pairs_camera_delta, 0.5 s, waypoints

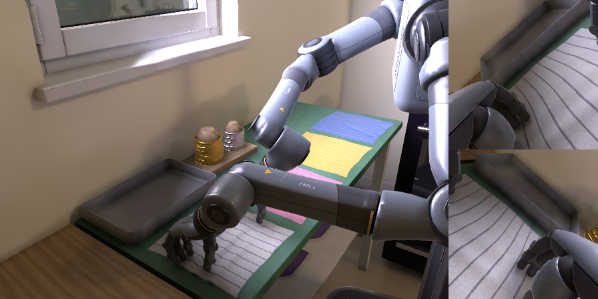R 61 162 923, 7 91 40, -83 -17 53, 45, tips 17 17 123, 26 78 125, 6 78 125, -15 76 121. L -59 231 791, 2 90 43, 77 26 -59, 42, tips 17 -17 124, 26 -75 125, 6 -76 125, -15 -76 121. Base. Camera 1344, -3 -90 -43

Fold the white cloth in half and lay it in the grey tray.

R: position x=+8 y=+6 z=-4 rotation rx=-0.3 ry=+0.4 rz=-0.7 grip=-3 thumb thumb_x=+0 thumb_y=-1 thumb_z=+1 index index_x=+0 index_y=-3 index_z=-1 middle middle_x=+0 middle_y=-4 middle_z=-1 ring ring_x=+0 ring_y=+1 ring_z=+0 | L: position x=+1 y=+5 z=+3 rotation rx=-0.2 ry=+0.3 rz=-0.6 grip=+1 thumb thumb_x=+0 thumb_y=+0 thumb_z=+0 index index_x=+0 index_y=-2 index_z=+0 middle middle_x=+0 middle_y=-2 middle_z=+1 ring ring_x=+0 ring_y=+0 ring_z=+0
